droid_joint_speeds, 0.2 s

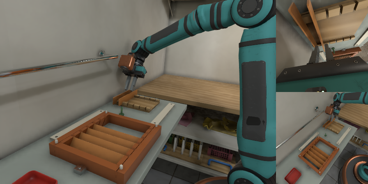R joints 11 7 107 30 82 -122, 666 -7 74, -11 53 -84, -98 -20 0, 20. Camera 96 704 345, 56 -77 -30, -80 -60 6

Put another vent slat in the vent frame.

[0.00, 0.00, 0.00, 0.00, 0.00, 0.00, 0.82]
